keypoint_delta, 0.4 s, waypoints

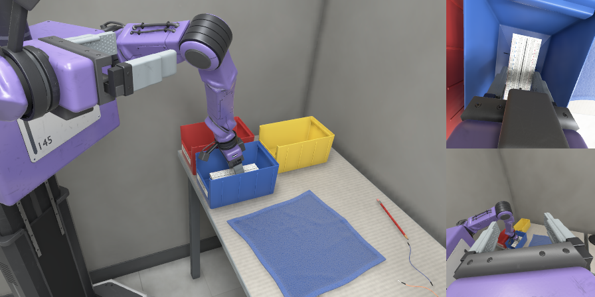R -103 156 423, 58 7 81, 82 0 -58, 94. L 71 725 916, 29 95 12, 37 0 -93, 54. Camera 801, 2 57 82, 100 -4 0

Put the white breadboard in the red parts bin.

R500500500501500500500500500 L494431511497501509504501490
